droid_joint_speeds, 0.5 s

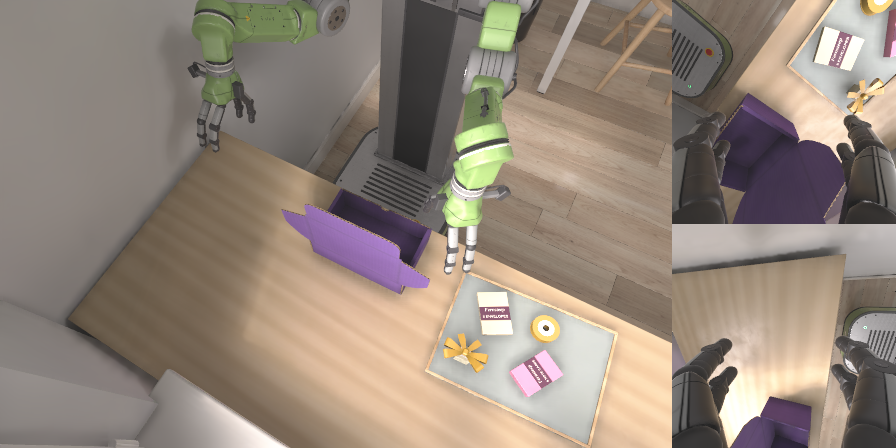R joints 16 -30 57 97 136 136 -64, 445 -271 170, 31 4 -95, -95 0 -31, 116, tips 19 -66 147, 18 66 147, -18 66 147, -18 -66 147. L joints 15 -27 66 83 60 -143 -97, 454 284 172, 19 -1 -98, 75 65 14, 126, tips 18 75 147, 18 -74 147, -18 -74 147, -18 73 146. Torso joints 724. Base. Camera 878 337 1055, -35 -27 -90, -50 86 -6

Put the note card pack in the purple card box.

[-0.03, -0.01, 0.01, 0.01, -0.02, 0.00, 0.02, 0.08, 0.000, 0.000, 0.000, 0.000, 0.000, 0.000, 0.000, 0.000, 0.000, 0.000, 0.000, 0.000, 0.03, 0.01, -0.01, -0.01, 0.01, 0.00, -0.02, 0.00, 0.000, 0.000, 0.000, 0.000, 0.000, 0.000, 0.000, 0.000, 0.000, 0.000, 0.000, 0.000, 0.000, 0.002, 0.112, 0.013]
